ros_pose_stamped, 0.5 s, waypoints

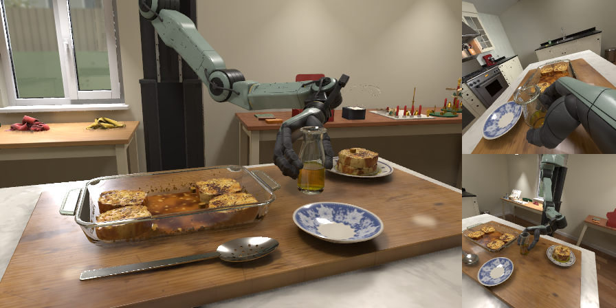R 703 426 106, 78 16 -61, 21 -98 0, 49, tips 19 19 149, 27 86 150, 4 89 150, -16 84 145. Camera 1440 262 331, -96 -1 -27, -1 100 -1
pose: {position: {x: 0.7033, y: 0.4257, z: 0.1065}, orientation: {x: -0.891, y: -0.094, z: -0.441, w: 0.045}}
gripper: {position: 0.0494}
thumb: {thumb_x: 0.0194, thumb_y: 0.0192, thumb_z: 0.1486}
index: {index_x: 0.0266, index_y: 0.0865, index_z: 0.1502}
middle: {middle_x: 0.0045, middle_y: 0.0889, middle_z: 0.1503}
ring: {ring_x: -0.0163, ring_y: 0.0839, ring_z: 0.1452}

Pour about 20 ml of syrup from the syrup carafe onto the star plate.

pose: {position: {x: 0.7032, y: 0.4252, z: 0.0903}, orientation: {x: -0.892, y: -0.094, z: -0.440, w: 0.047}}
gripper: {position: 0.0345}
thumb: {thumb_x: 0.0210, thumb_y: 0.0446, thumb_z: 0.1436}
index: {index_x: 0.0265, index_y: 0.0715, index_z: 0.1471}
middle: {middle_x: 0.0049, middle_y: 0.0801, middle_z: 0.1481}
ring: {ring_x: -0.0160, ring_y: 0.0825, ring_z: 0.1447}
